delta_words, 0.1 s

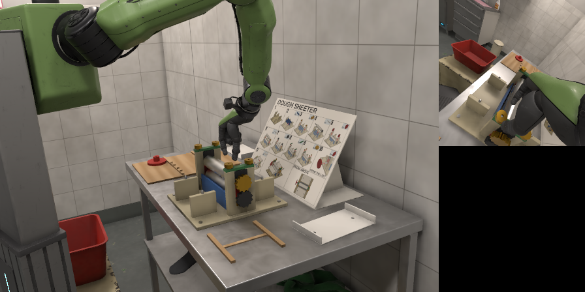R 8 336 1060, -6 100 -3, -48 -1 88, 22, tips 15 22 125, 14 74 125, 6 43 74, -10 40 66. Base. Camera 533, -2 28 96, 100 6 0

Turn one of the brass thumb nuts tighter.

R right 22 up 17 away 10 tipaway 1 tipright 2t500500500i500500500m500500500r500500500 B500500500
